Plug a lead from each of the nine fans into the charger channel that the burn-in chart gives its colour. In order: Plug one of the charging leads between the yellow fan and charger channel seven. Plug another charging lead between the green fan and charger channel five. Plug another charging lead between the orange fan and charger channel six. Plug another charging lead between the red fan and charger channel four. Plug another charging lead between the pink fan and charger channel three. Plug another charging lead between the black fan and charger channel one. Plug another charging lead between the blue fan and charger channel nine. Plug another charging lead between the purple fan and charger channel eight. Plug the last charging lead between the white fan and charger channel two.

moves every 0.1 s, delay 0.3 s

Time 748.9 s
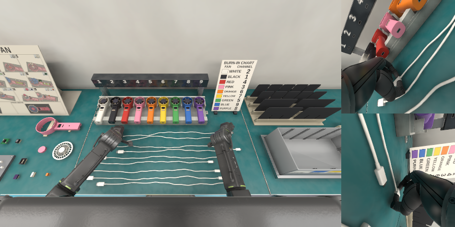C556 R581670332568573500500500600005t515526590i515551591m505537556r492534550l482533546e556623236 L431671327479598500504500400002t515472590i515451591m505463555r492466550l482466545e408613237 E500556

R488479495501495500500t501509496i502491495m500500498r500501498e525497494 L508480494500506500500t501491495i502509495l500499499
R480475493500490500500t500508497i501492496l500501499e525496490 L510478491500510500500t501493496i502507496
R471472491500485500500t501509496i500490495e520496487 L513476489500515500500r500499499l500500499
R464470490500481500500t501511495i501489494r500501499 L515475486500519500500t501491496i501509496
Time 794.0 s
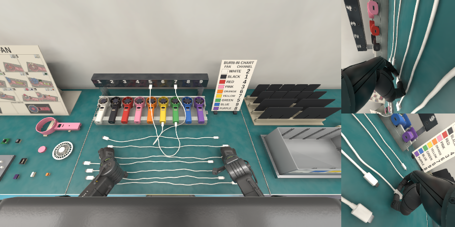C556 R566671299521598500501500600003t515527589i516549590m505537559r492534553l482533548e579612206 L416670298432573500500500400006t514474590i515448591m506464561r492466554l482467549e414612212 E500556

hold
Lm500500498r500500498l500499498
Rm500500499r500501499l500501499
hold
Lt501496499m500499499r500499499l500499499
R500499499t500507497i501493497r499501500l500501500 L500500499t501492497i501507497
R499497499t501513495i502488494 L501498499t502487494i502512494
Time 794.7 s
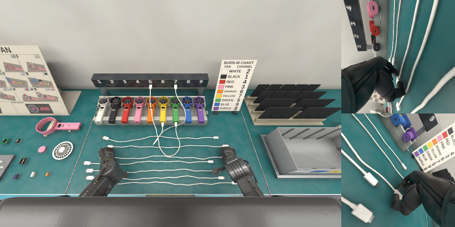C556 R566671299521598500501500600003t515527590i515548591m506537555r492534550l482533545e579612206 L416670298432573500500500400005t514474590i515449591m506463556r492466550l482466545e414612212 E500556

R498492498t501513494r500501499l500501499 L502493498500501500500t502485492i503515492r500499499
R497487497500499500500t501509497i501492496m500501499r500501498 L503486496t502487493i503513493m500500499l500500499
R495482492500496500500t500506497i499493496 L505480491500504500500t502491496i502509496m500500498r500499498
R493477487500492500500t501506497l500500499 L508474485500508500500t501493497i501507497l500500499
R489473484500487500500m500500499 L513471485500513500500t501492497
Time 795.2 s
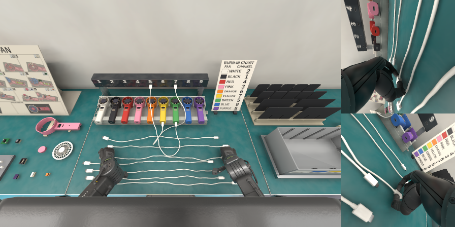C556 R566670298521598500501500600002t515528590i518548592m506537554r491535549l482535544e579612205 L416669298432573500500500400005t514473590i515449591m506463554r492465549l482465544e414612211 E500556

R483472484500483500500t502508496i502492495 L519470492500517500500t501490496i502509496
R475473493500480500500t501510495i502491494 L525472507500520501500t501489495i502511495
R467475506500479500500t501511494i502489493 L531475523500521501500t501487493i502512493e485498521
R462478517500479500500t502513494i502488492 L535477536500521500500t501486493i502514492
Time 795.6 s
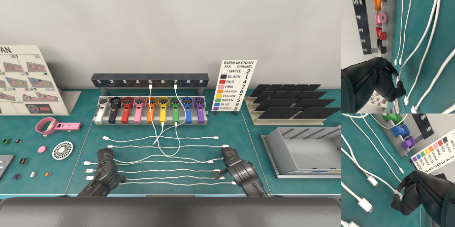C556 R564664295521598501495500600003t514528590i515548592m506538553r492536547l482535543e584608202 L418662295432573504494500400005t515474590i515449592m506463553r492464547l482465543e409607206 E500556

R458480523500479500500t502514493i502487491 L537478542500522500500t502484492i504515491
R455482524500478501500t502515492i501486490 L538478544500522500500i503515491
R452485523500478501500 L538478544500522499500t502484491
R451488522500478501500 L538478544500522499500
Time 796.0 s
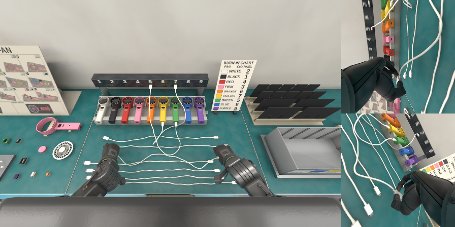C556 R555654294520598506471500596002t514528590i517548591m506538553r492536547l482535543e590607207 L428652299435573521470500405005t515473590i515449592m506463552r492464547l481465543e404606212 E500556

R449490522500478501500 L538478544500522499500
R449490521500478500500 L538479545500522499500
R448490521500478501500 L538480546500523499500
R449491521500478501500 L538481546500523499500
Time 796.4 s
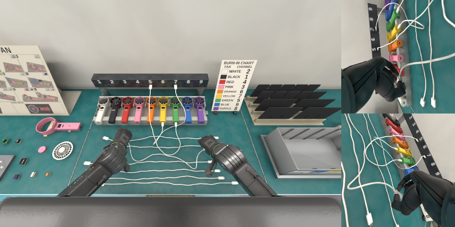C556 R536648303518598512445500583002t514528590i516548591m506538553r492536547l482535543e589613222 L443644316443573538444500417005t515473590i516449592m506463552r492464547l481465543e403610226 E500556

R449491521500477501500 L538481546500523499500
R449491520500477501500 L538481546500522499500
R448490520500478501500 L538481546500522499500
R448490520500478501500 L538481546500522499500
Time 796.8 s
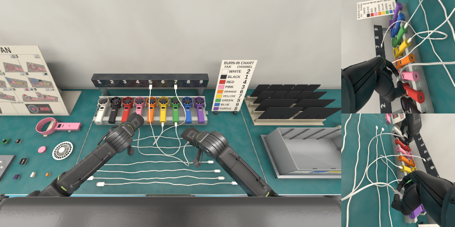C556 R518645311514598516425500566002t514528590i517548591m506538553r492536547l482535543e582617238 L457637333455573552424499436004t514473590i516449592m506463552r492464547l481465543e405610244 E500556

R448490520500478501500 L538481547500523499500
R448491520500478501500 L536482546500523499500
R450492521500478501500e476480555 L534484546500522499500
R453495521500479501500e483471559 L530489544500520499500
